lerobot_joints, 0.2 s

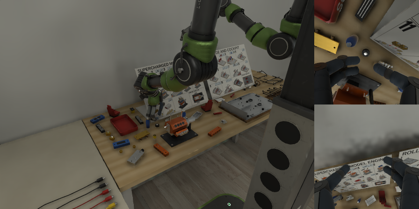R joints -2 0 117 41 -73 90, 597 -133 1170, 64 1 -77, -11 -99 -11, 73, tips 0 -46 145, 12 44 147, -12 44 147. L joints 3 2 67 44 -62 97, 460 168 833, -7 -5 -100, 47 -88 1, 26, tips 0 22 128, 12 -21 130, -12 -22 130. Torso joints 844. Base. Camera -310 622 1421, 75 -44 -50, -52 -85 -3
{"right_j1.pos": -2.3, "right_j2.pos": 0.4, "right_j3.pos": 116.8, "right_j4.pos": 40.6, "right_j5.pos": -73.1, "right_j6.pos": 89.8, "right_grip.pos": 58, "right_thumb_x.pos": 0.0, "right_thumb_y.pos": -46.0, "right_thumb_z.pos": 145.2, "right_index_x.pos": 11.5, "right_index_y.pos": 44.4, "right_index_z.pos": 146.7, "right_middle_x.pos": -11.5, "right_middle_y.pos": 44.4, "right_middle_z.pos": 146.7, "left_j1.pos": 3.3, "left_j2.pos": 2.5, "left_j3.pos": 66.7, "left_j4.pos": 44.5, "left_j5.pos": -61.9, "left_j6.pos": 97.2, "left_grip.pos": 21, "left_thumb_x.pos": 0.0, "left_thumb_y.pos": 21.6, "left_thumb_z.pos": 128.0, "left_index_x.pos": 11.5, "left_index_y.pos": -21.0, "left_index_z.pos": 129.7, "left_middle_x.pos": -11.5, "left_middle_y.pos": -21.7, "left_middle_z.pos": 129.8, "t1.pos": 844.0, "forward.pos": 0.0, "left.pos": 0.0, "turn_left.pos": 0.0}

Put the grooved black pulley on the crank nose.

{"right_j1.pos": -2.3, "right_j2.pos": 0.3, "right_j3.pos": 116.9, "right_j4.pos": 40.6, "right_j5.pos": -73.1, "right_j6.pos": 89.8, "right_grip.pos": 58, "right_thumb_x.pos": 0.0, "right_thumb_y.pos": -46.3, "right_thumb_z.pos": 145.2, "right_index_x.pos": 11.5, "right_index_y.pos": 44.7, "right_index_z.pos": 146.8, "right_middle_x.pos": -11.5, "right_middle_y.pos": 44.7, "right_middle_z.pos": 146.8, "left_j1.pos": 3.8, "left_j2.pos": 3.1, "left_j3.pos": 64.2, "left_j4.pos": 45.8, "left_j5.pos": -59.9, "left_j6.pos": 96.5, "left_grip.pos": 24, "left_thumb_x.pos": 0.0, "left_thumb_y.pos": 24.4, "left_thumb_z.pos": 129.2, "left_index_x.pos": 11.5, "left_index_y.pos": -22.4, "left_index_z.pos": 130.3, "left_middle_x.pos": -11.5, "left_middle_y.pos": -22.9, "left_middle_z.pos": 130.5, "t1.pos": 844.1, "forward.pos": 0.1, "left.pos": 0.0, "turn_left.pos": 0.0}
